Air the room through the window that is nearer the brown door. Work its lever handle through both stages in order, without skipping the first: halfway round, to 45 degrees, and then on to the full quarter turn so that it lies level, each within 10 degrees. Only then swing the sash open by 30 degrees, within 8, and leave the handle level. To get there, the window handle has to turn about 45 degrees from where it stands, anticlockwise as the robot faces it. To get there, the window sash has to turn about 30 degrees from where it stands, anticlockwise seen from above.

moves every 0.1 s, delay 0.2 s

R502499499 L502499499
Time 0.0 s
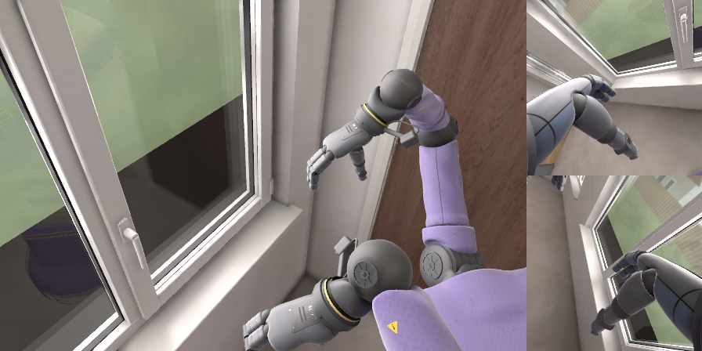C540 R534622391499600500401499485083t517489604i526592607m507592607e600624436 L505633313500600501599500516082t517511604i526408607m507408607e563618255

hold
R500499499498501500500
R498499500495502501500
R496499501492504501500
R494499502490505501500e501505504
R491500502486507501500e502507505
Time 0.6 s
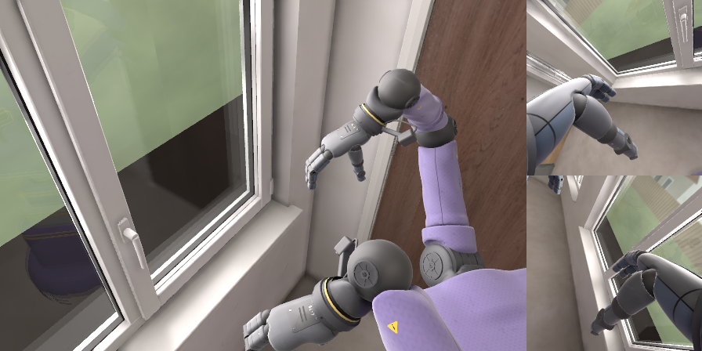C540 R533622391498600493401498488083t517489604i526592607m507592607e599626437 L505633313500600501599500515082t517511604i526408607m507408607e563618255

R489500503483508501500e501510507
R487500504480509501500e500513508
R484499506477511501500e500515509
R482499507473512500500e499517510
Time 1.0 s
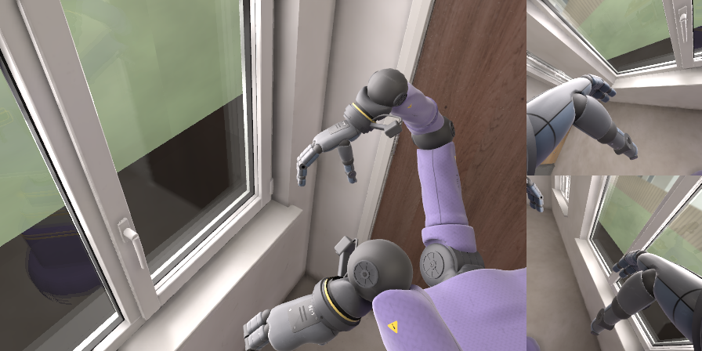C540 R527622392495595469400495501083t517489604i526592607m507592607e600630440 L505633313500600501599500515082t517511604i526408607m507408607e563618255

R480499507471512499500e498519511
R478499508468513498500e496521511
R475499510466514497500e495523511 L501499498
R473499512464513496500e494524510
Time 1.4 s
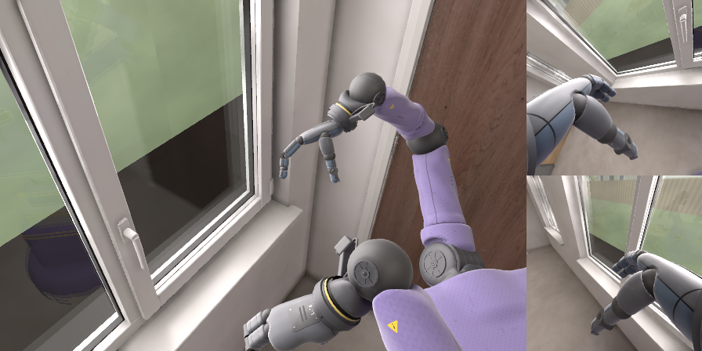C540 R518622395487573433402501520083t517489604i526592607m507592607e599638445 L505633313500600501599500515082t517511604i526408607m507408607e563618255

R472500514461513495500e493526510
R470501515459513493500e491526509
R468503515458512492500e489525507
R467506516457511491500e486527506
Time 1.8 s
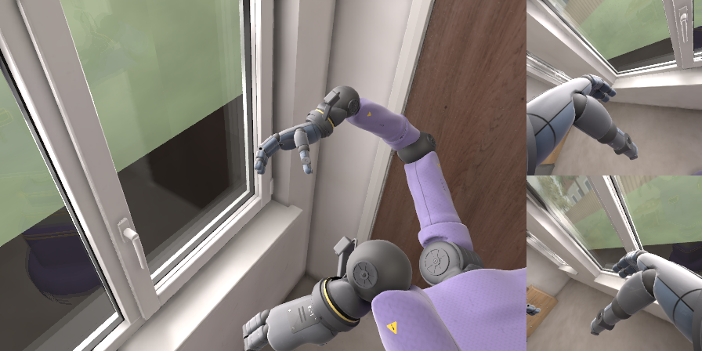C540 R504621401475526407408525531083t517489604i526592607m507592607e596649449 L505633313500600501599500515082t517511604i526408607m507408607e563618254

R465509515456510489500e485529505
R464512514455509488500e482528503
R464516513455508487500e480526501
R463519510455506486500e479524499
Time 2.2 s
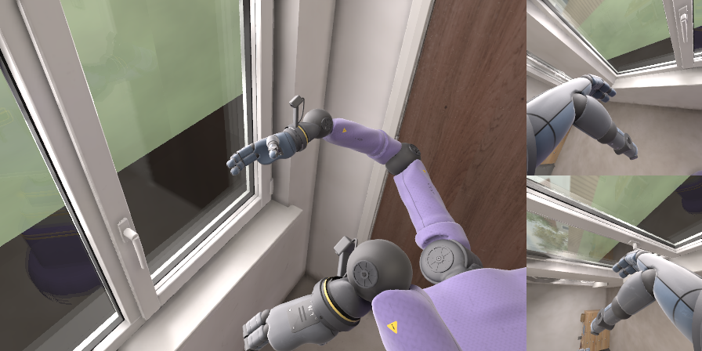C540 R488623409461469413419556516083t517489604i526592607m507592607e590661451 L505633313500600501599500515082t517511604i526408607m507408607e563618254

R463523506456505486500
R464527503457504486500
R465529499458503486500e474522494
R466532494459503485500e473516492
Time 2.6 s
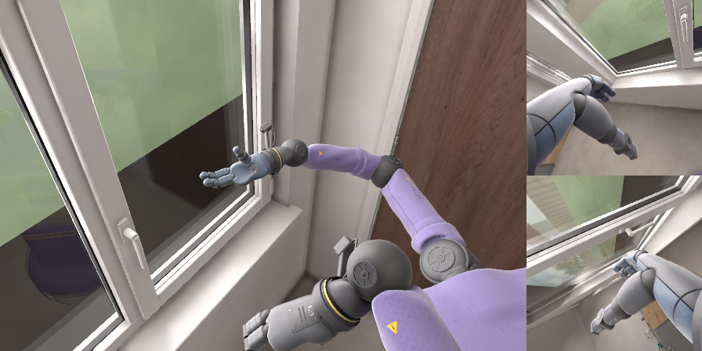C540 R471632413445432451432570478083t517489604i526592607m507592607e580671450 L505633313500600501599500515082t517511604i526408607m507408607e563618254

R469531489461502486500e475512491
R472533485463501487500e473511489
R474533483465502487500e474510488
R478533479467501488500e474507487
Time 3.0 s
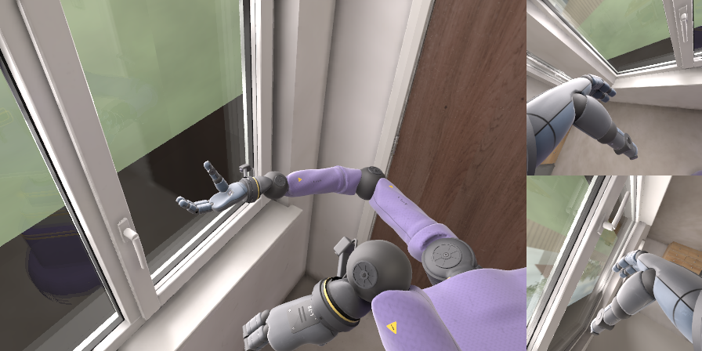C540 R455647411430429496445558440083t517489604i526592607m507592607e569677446 L505633313500600501599500516082t517511604i526408607m507408607e563618254

R481531478470501489500e475507486
R484528477472501490500e477506486
R486527477475502491500e478502486
R489524477477502493500e479500486
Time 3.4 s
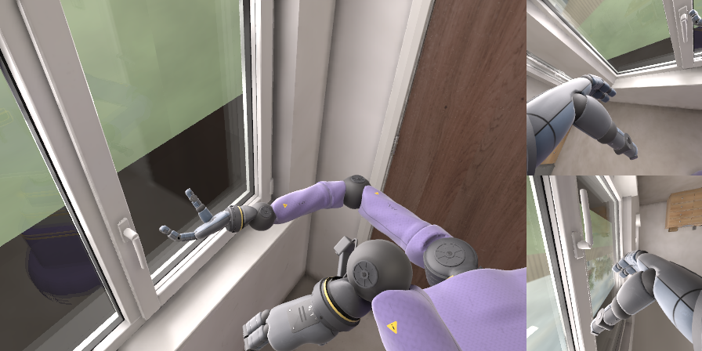C540 R446662403419447527452533419083t517489604i526592607m507592607e559680441 L505633313500600500599500515082t517511604i526408607m507408607e563618254

R492520478480502494500e480499486
R494518480482502494500e484498488
R496515483484502495500e485498488
R497513485486501497500e487498489
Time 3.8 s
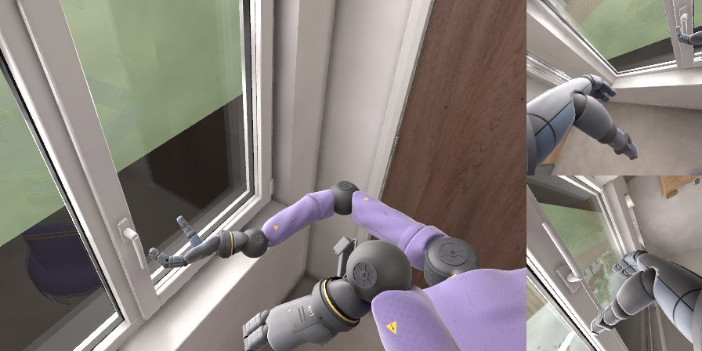C540 R441672395416466543451510413083t517489604i526592607m507592607e551679435 L505633313500600501599500515082t517511604i526408607m507408607e563618254

R498511486489501497500e488498490
R499508488491502498500e490498491
R500506490492502499500e491498492
R501503492494501499500e492498493
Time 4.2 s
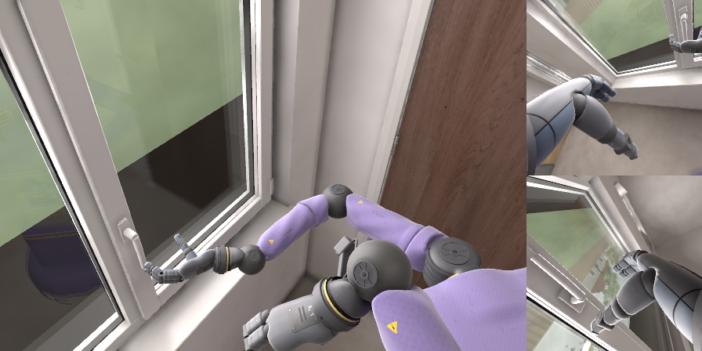C540 R439679389416478550449497414083t517489604i526592607m507592607e547678431 L505633313500600500599500515082t517511604i526408607m507408607e563618254

R501502495496500499500e496499496
R501500497
hold
hold
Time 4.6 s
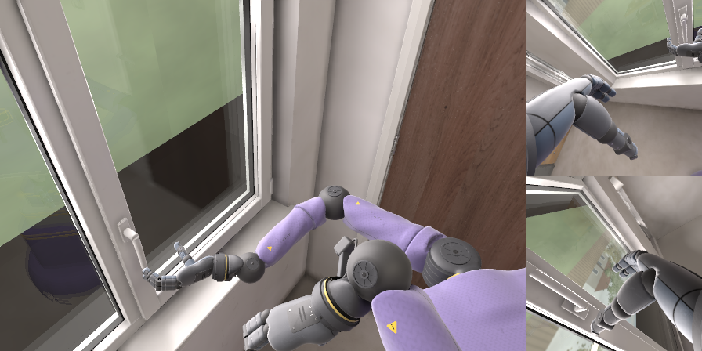C540 R439680387416483552449491415083t517489604i526592607m507592607e545678430 L505633313500600501599500515082t517511604i526408607m507408607e563618254

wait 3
R502497498
R503496498
R503496498
hold
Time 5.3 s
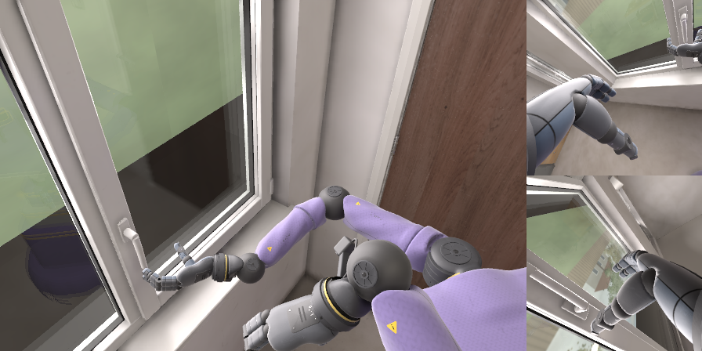C540 R439680387416483552449492415083t517489604i526592607m507592607e545678430 L505633313500600501599500515082t517511604i526408607m507408607e563618254

hold
R498508503502500501500t500505501i500494500m500494500
R494519508504499503500t500511501i500488500m500488500
R487530513505498504500t500511501i500488500m500488500
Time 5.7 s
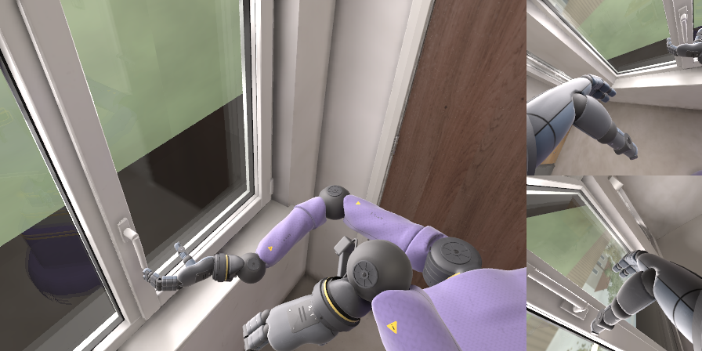C540 R439680387416482552449492415083t517489604i526592607m507592607e545678430 L505633313500600501599500515082t517511604i526408607m507408607e563618254

R481535518506497504500t500513500i500488500m500488500
R474532521507497504500t500512500i500488500m500488500e489518484
R470524522507497504500t500512500i500488500m500488500e483514478
R471513519505498503500t500513500i500488500m500488500e482509476
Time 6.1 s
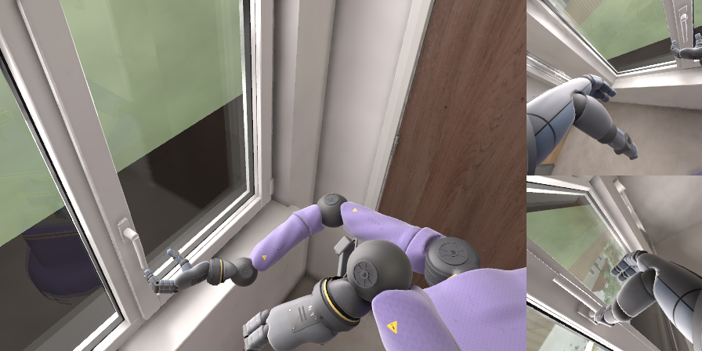C540 R432694394416474548452496413058t517504606i526577607m507577607e543686426 L505633313500600500599500515082t517511604i526408607m507408607e563618254

R475504516503499502500t500508500
R482496511t500506499i500496499m500498499
R488495507t500501500i500495500m500495500
R494494504t500502500
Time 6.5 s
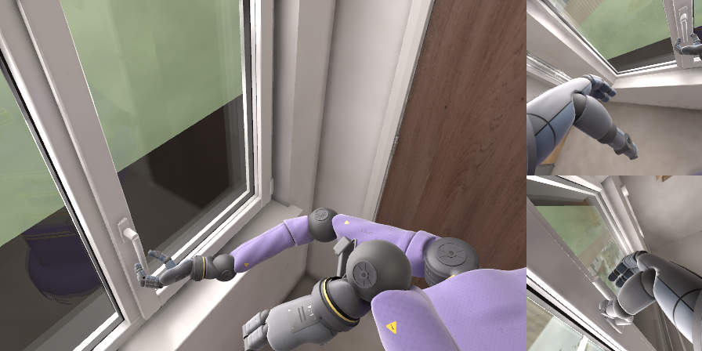C540 R419699402416467544454500411032t517516606i526564607m507564607e537688417 L505633313500600501599500515082t517511604i526408607m507408607e563618254

R497495501t500503500
Rt500507499i500495498m500498499
Rt501516496i500489496m500494498
R502498499501500500500t500501500i500498500m500499500
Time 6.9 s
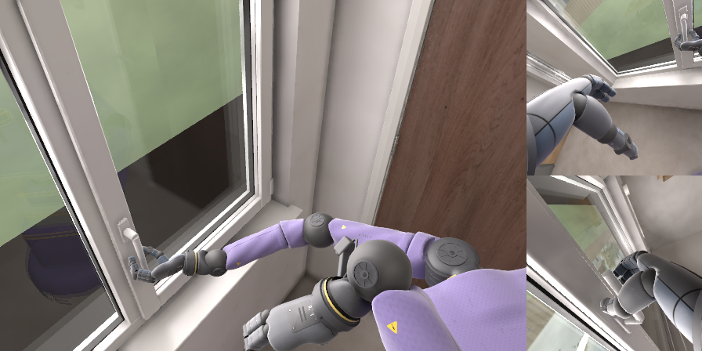C540 R416698404416467544454500411025t517519605i526560607m507560607e535688414 L505633313500600500599500515082t517511604i526408607m507408607e563618254

Rt500496501i500503501m500503501
hold
R503497499
R507497505503500498500
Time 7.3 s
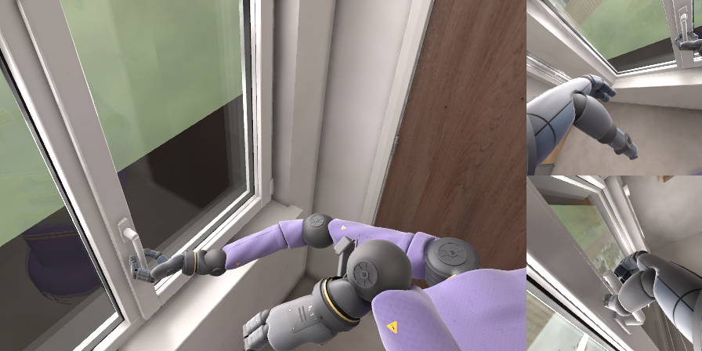C540 R416698404416467543454500411020t517523605i526558606m507558606e535688414 L505633313500600500599500515082t517511604i526408607m507408607e563618254

R512497512506500496500
R515495518510500493500
R515492520513500490500
R516489525515501489500i500494499m500494499
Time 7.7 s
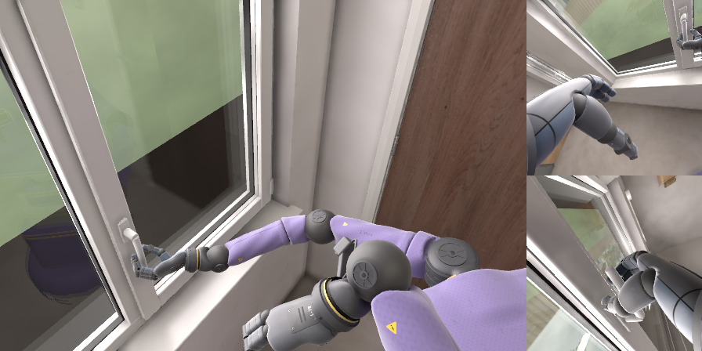C540 R418697407415468541455508411027t517521605i526563607m507563607e538685421 L505633313500600501599500515082t517511604i526408607m507408607e563618254

R517487528516501490500i500488498m500488498
R518486532517501490500i500483497m500483497
R517483532516501489500i500480496m500480496
R514481528516502489500i500478496m500478496e507470509
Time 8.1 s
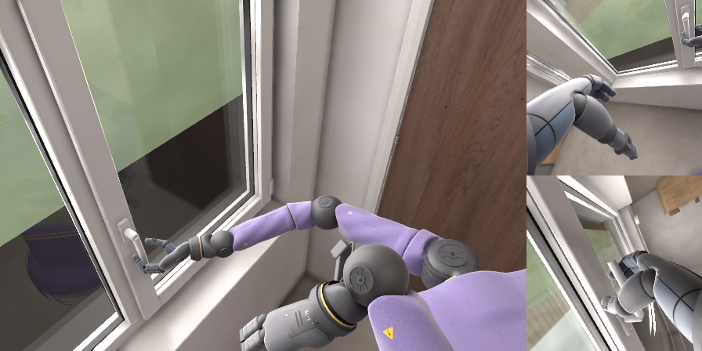C540 R421695410409474533459534415037t517520605i526573608m507573608e543679428 L504633312501600501599499516082t517511604i526408607m507408607e563618254

R512480524516502490500i500476495m500476495
R511478524515502491500i500475494m500475494
R509477525513502493500i500475493m500475493e504480501
R507478521510502495500i500476493m500476493
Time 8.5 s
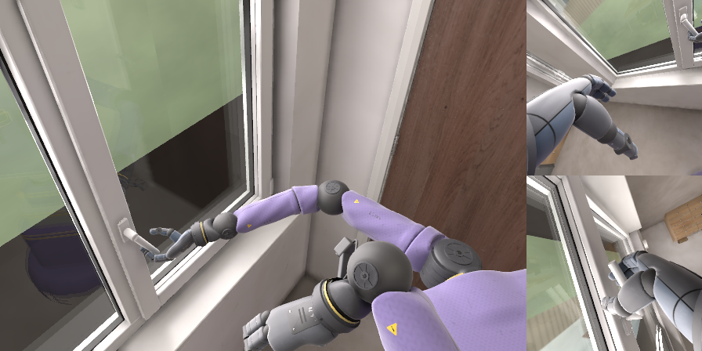C540 R424692415406483528467558425032t517520605i526568608m507568608e545665429 L505633312500600501599499515082t517511604i526408607m507408607e563618255

R507480520507503497500i500476493m500476493
R508482515504502499500i500477493m500477493
hold
hold
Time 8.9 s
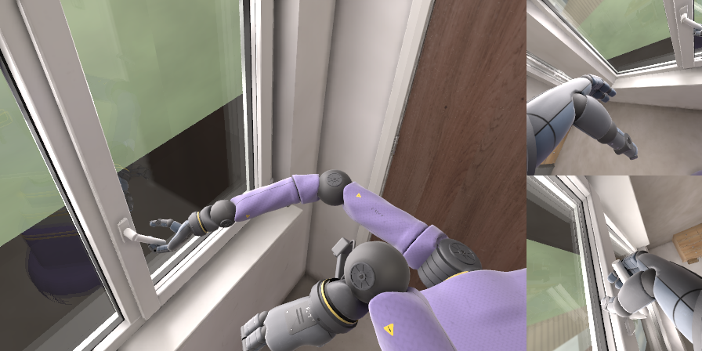C540 R423690419404488527472570434024t517521605i526560606m507560606e544661428 L504633313501600501599499515082t517511604i526408607m507408607e563618254

hold
Ri500485495m500485495
Ri500486495m500486495
Ri500487495m500487495
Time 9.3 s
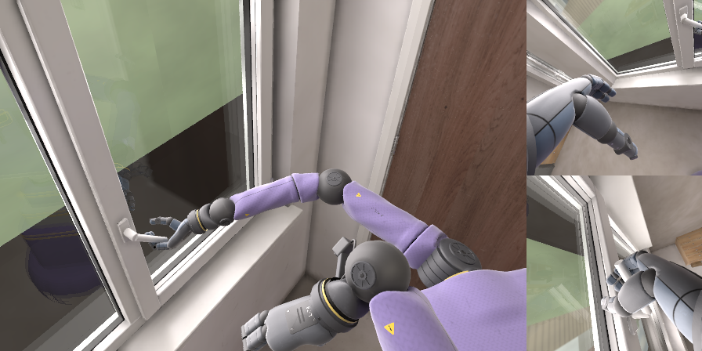C540 R423690420405488527472571435020t517521605i526556605m507556605e544660428 L505633313500600501599499515082t517511604i526408607m507408607e563618254

Ri500488496m500488496
Ri500489496m500489496
Ri500489497m500489497
Ri500490497m500490497
Ri500490497m500490497
R510485507499500501500i500490497m500490497
R511483508501500499500i500490497m500490497
R512480510504500497500i500491498m500490498
R513474511508500495500m500490498
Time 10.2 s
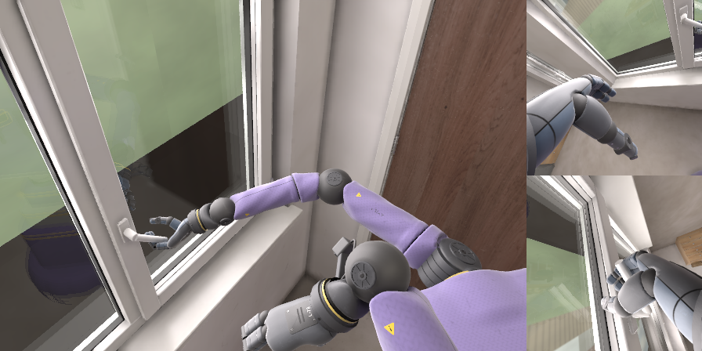C540 R423689420405488527473571435022t517521605i526558606m507558606e544660428 L505633313500600501599499515082t517511604i526408607m507408607e563618254

R514469512512500492500m500490498
R513467511514500490500
R511466509514500490500i500489497e496491493
R509465507514499490500e493493490
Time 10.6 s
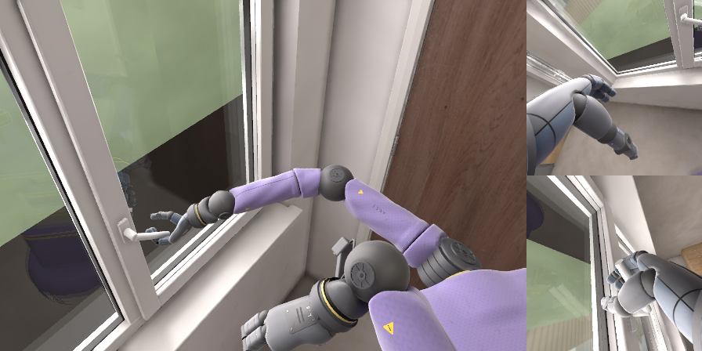C540 R425685422404495526481583448024t517521605i526560607m507561607e545655427 L504633313501600500599499515082t517511604i526408607m507408607e563618254

R508465505514499490500m500488497e491488485
R507464504514499490500e488485480
R506464502514500490500i500488496m500487496
R505464500513500491500
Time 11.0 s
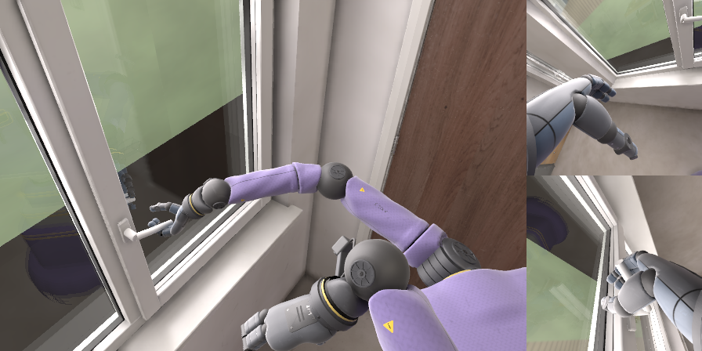C540 R426679423404505526496595468025t517521605i526561607m507561607e542651422 L505633313500600500599499515082t517511604i526408607m507408607e563618254

R505466499511499492500i500487496
R505469498508499494500
R504471498506500496500
R505474498503500498500 L504498498
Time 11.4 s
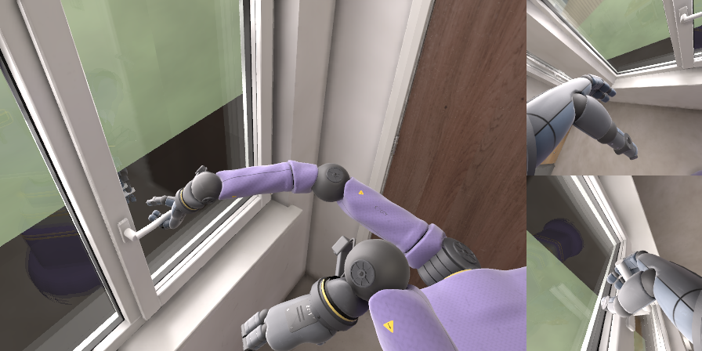C540 R426674423405514528510599487025t517521605i526561607m507561607e538647415 L504633313500600500599499515082t517511604i526408607m507408607e563618254

Rm500487496
Rm500486496
Ri500487496
hold
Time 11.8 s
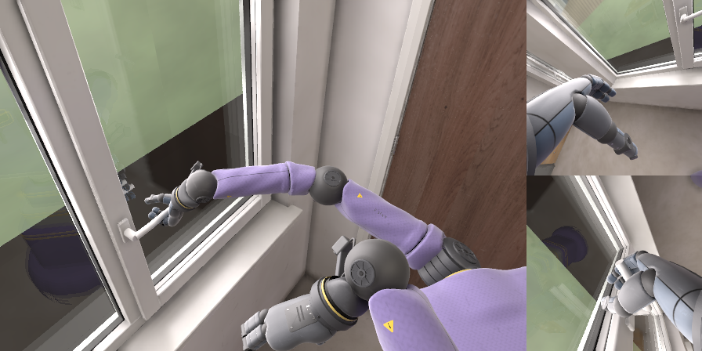C540 R426673423406516529514599492025t517521605i526561606m507561606e537646412 L504633313500600500599499516082t517511604i526408607m507408607e563618254

R507481498499499501500
R509484496i500486496
R513487494499498501500e503501506
R516489492i500488497m500487497e505503510
R521490489498497500500m500489497e509499513
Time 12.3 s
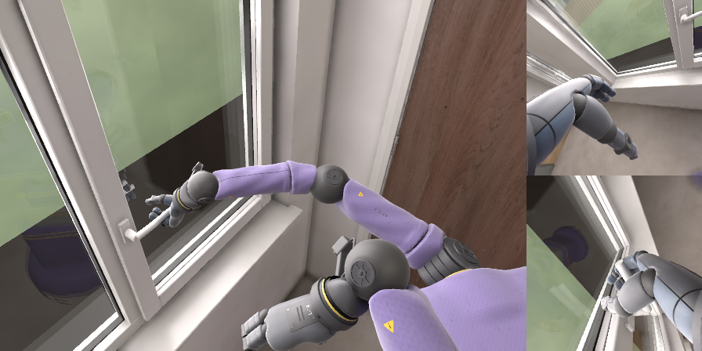C540 R428673422405515527513599492022t517521605i526558606m507558606e539646415 L505633313500600500599500515082t517511604i526408607m507408607e563618254

R525490487498496499500
R531490485499495499500i500499500m500493498
R535490483499494499500i500504500m500495498
R540490482498493498500i500505501e521506524
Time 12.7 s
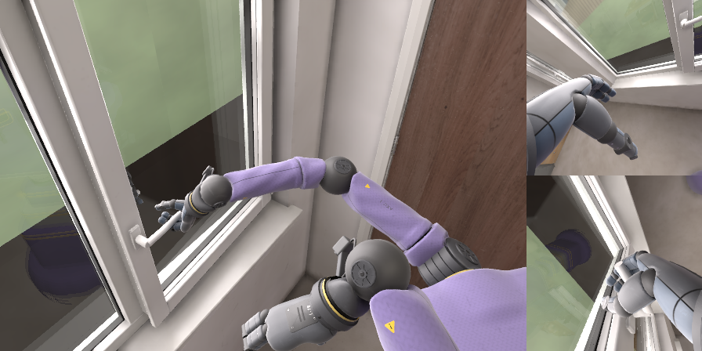C540 R436674417404515522514599492019t517521605i526555606m507555606e545646423 L505633313500600500599499515082t517511604i526408607m507408607e563618254

R543490482498493498500m500495498
R544491483499493498500m500494498
R544492484499492498500
R543492486499492497500i500502500
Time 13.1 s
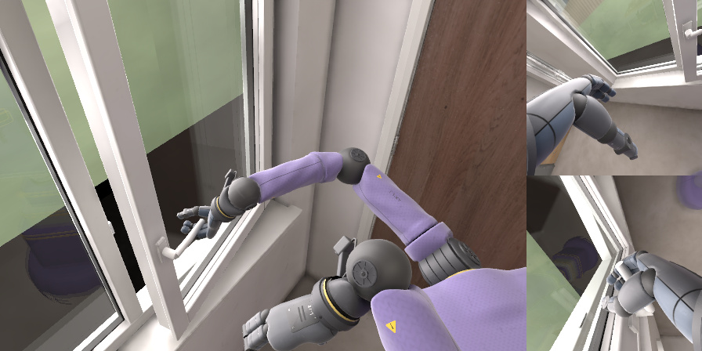C540 R453673409402518513517598493023t517521605i526559606m507559606e556648434 L505633313500600500599500515082t517511604i526408607m507408607e563618254

R542492488499493497500m500494498
R540493490500494498500
R538493492500494498500i500501501m500493499
R534493493499494497500
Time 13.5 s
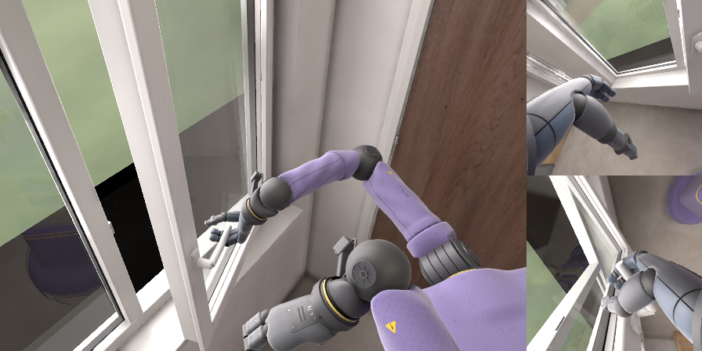C540 R471673403402521502521598494024t517521605i526560606m507560606e566653442 L505633313500600500599500515082t517511604i526408607m507408607e563618254

R531494494499495497500
R528494496500495498500
R525494496500496498500i500501500
R522494497500497498500
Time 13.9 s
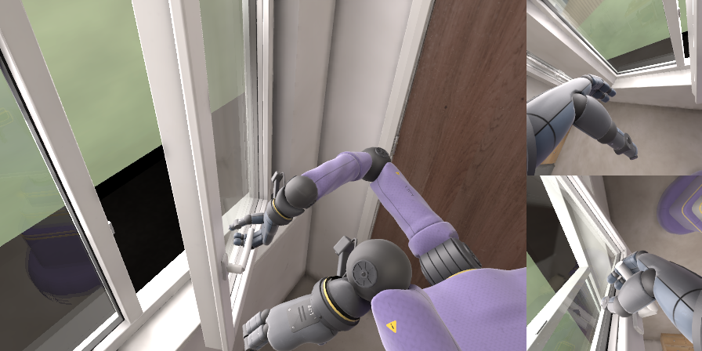C540 R484674401403525495525597495024t517521605i526560607m507560607e572659446 L505633313500600500599500515082t517511604i526408607m507408607e563618254

R518494498500497498500
R515494498500497499500
R512494498500498499500
R509494499
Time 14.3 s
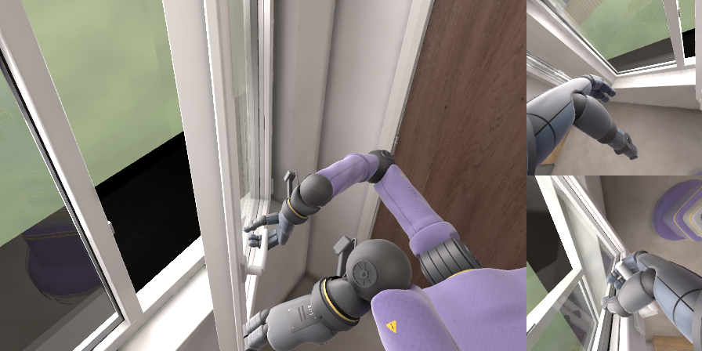C540 R491674400404526491527596496024t517521605i526560607m507560607e576662448 L505633313500600500599500515082t517511604i526408607m507408607e563618254

R507494499500499499500
Rm500492498
hold
Ri500499500
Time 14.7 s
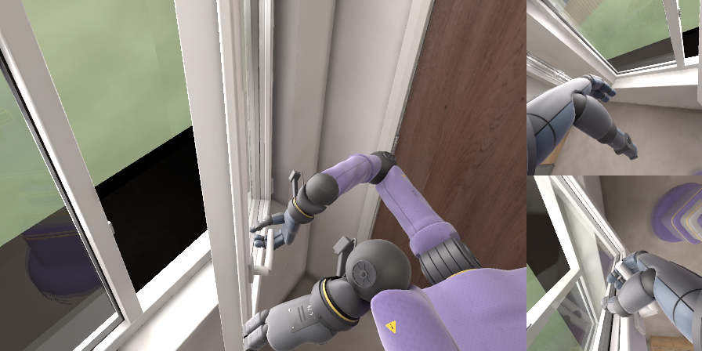C540 R494674400404527490527596497025t517521605i526561607m507561607e577663449 L505633313500600500599500515082t517511604i526408607m507408607e563618254

Rm500491498
Rt500496500i500503499m500495498
R503496499t500484500i500517499m500505499
R505497499t500482500i500522499m500508500
R508499500500499497500i500521498m500512500
R510502500501499496500i500515499m500508500
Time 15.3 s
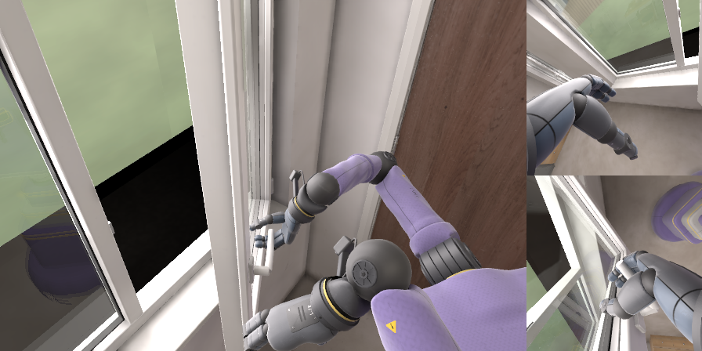C540 R494673400404526490526596497046t517509606i526571606m507571606e578664449 L505633313500600501599500515082t517511604i526408607m507408607e563618254

R511501501501500497500t500498500i500505500
R514499500500500497500i500499500
R520496501500500496500
R526493502501500496500i500498500m500498500
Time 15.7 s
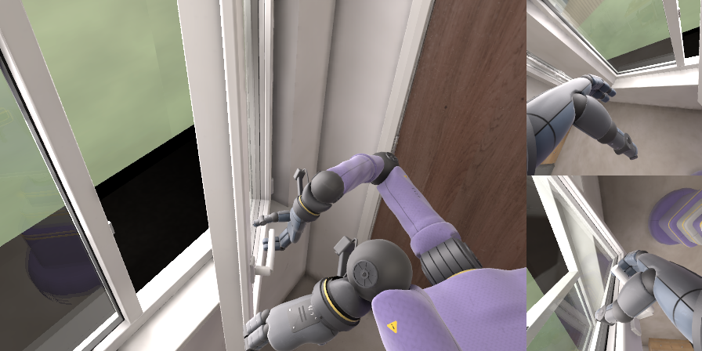C540 R498673400405530489530595497062t517502605i526580606m507580606e579665449 L505633313500600501599500516082t517511604i526408607m507408607e563618254

R531491502501500495500
R533489502500500494500
R532488501500500495500
R528488501501500496500
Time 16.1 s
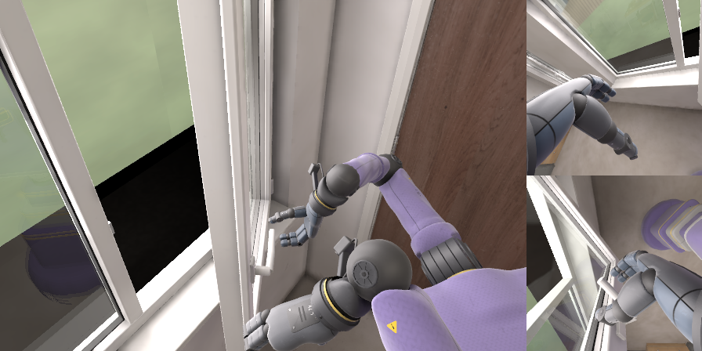C540 R511670402408537489537593498060t517503606i526578606m507578606e583667450 L505633313500600501599500515082t517511604i526408607m507408607e563618254

R521491500501500496500
R514494500
R508496499
R504497499500500499500
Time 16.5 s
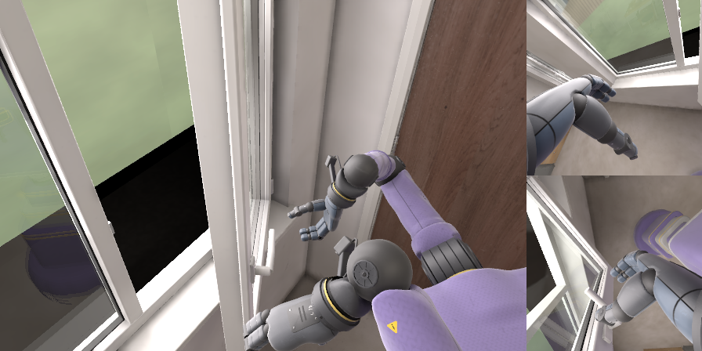C540 R520667402410541489542591499060t517503606i526578606m507578606e584668451 L505633313500600501599500515082t517511604i526408607m507408607e563618254

hold
R501499499
hold
hold
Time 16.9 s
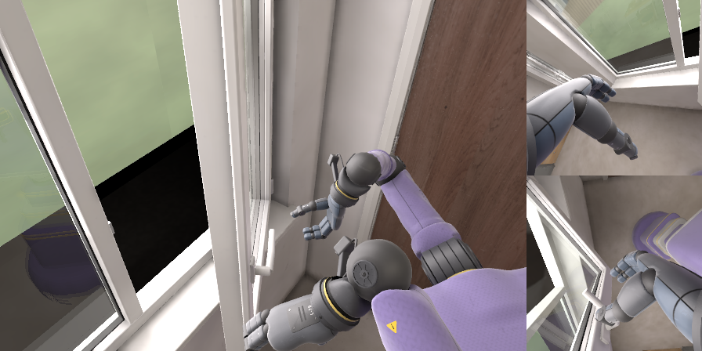C540 R520667402410542489543590499060t517503606i526578606m507578606e584668451 L505633313500600501599500515082t517511604i526408607m507408607e563618255

hold
R501499499
hold
hold
